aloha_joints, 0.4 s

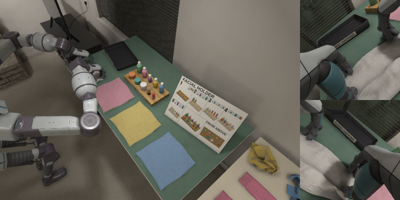R joints 109 33 -75 112 45 -86 65, 748 14 21, -1 -1 -100, 99 16 -1, 37, tips 22 32 153, 30 90 154, 5 88 154. L joints 109 59 -74 116 55 -69 50, 751 215 21, 0 0 -100, -98 18 0, 39, tips 22 -29 153, 30 -90 155, 6 -88 154. Torso joints 280. Base. Camera 469 -1043 1054, 36 48 -80, 79 -61 -1
[1.897, 1.027, -1.298, 2.031, 0.962, -1.205, 0.869, 0.33, 0.022, -0.029, 0.153, 0.030, -0.090, 0.155, 0.006, -0.088, 0.154, 1.896, 0.568, -1.304, 1.957, 0.782, -1.494, 1.138, 0.31, 0.022, 0.032, 0.153, 0.030, 0.090, 0.154, 0.005, 0.088, 0.154, 0.280, 0.000, 0.000, 0.000]

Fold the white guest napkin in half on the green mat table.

[1.892, 1.032, -1.300, 2.042, 0.959, -1.210, 0.873, 0.00, 0.024, -0.058, 0.145, 0.030, -0.068, 0.149, 0.006, -0.077, 0.151, 1.891, 0.571, -1.306, 1.968, 0.782, -1.500, 1.142, 0.00, 0.024, 0.059, 0.145, 0.029, 0.069, 0.150, 0.006, 0.076, 0.151, 0.280, 0.000, 0.000, 0.000]
